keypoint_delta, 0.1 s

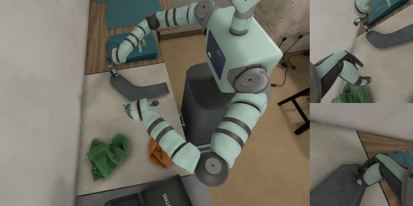R -299 805 685, 2 97 -26, -71 19 67, 6, tips 13 27 103, 14 53 103, 5 37 58. L -142 687 349, 0 100 0, 76 0 -65, 22, tips 13 -15 104, 13 -64 105, 6 -36 62. Base. Camera 1648, -4 86 51, 100 5 0

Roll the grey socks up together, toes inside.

R500500500499500502507498494t500505500i500497499m500500497 L500500500497499503504499497t500500500i500500500m499500500 B500500500
